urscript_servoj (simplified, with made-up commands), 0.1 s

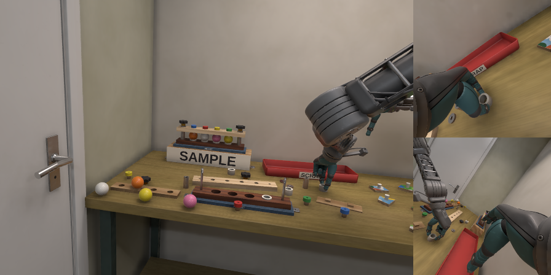R joints -44 31 25 139 83 -44 -47, 355 -263 1097, 38 32 -87, 67 55 50, 96, tips 15 -12 123, 21 106 124, 4 106 125, -13 107 122. L joints 48 24 -97 99 21 -46 47, 389 -63 884, 0 1 -100, -65 76 1, 13, tips 15 -26 124, 16 -66 125, 6 -44 69, -10 -40 61. Torso joints 526. Base. Camera 85 999 1263, 63 -75 -22, -76 -65 6
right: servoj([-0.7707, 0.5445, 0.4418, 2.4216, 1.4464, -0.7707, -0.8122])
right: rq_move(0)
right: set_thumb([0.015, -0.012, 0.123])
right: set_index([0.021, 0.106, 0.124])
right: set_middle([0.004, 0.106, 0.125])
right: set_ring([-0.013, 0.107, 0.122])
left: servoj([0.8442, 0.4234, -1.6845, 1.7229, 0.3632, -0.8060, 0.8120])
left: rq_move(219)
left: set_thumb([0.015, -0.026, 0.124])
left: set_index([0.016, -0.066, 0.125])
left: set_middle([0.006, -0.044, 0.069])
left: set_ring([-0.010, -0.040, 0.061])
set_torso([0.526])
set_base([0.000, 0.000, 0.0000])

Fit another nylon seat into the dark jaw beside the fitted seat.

left: rq_move(213)
left: set_thumb([0.015, -0.023, 0.124])
left: set_index([0.016, -0.068, 0.125])
left: set_middle([0.006, -0.044, 0.071])
left: set_ring([-0.010, -0.041, 0.063])
set_base([0.000, 0.000, -0.0001])
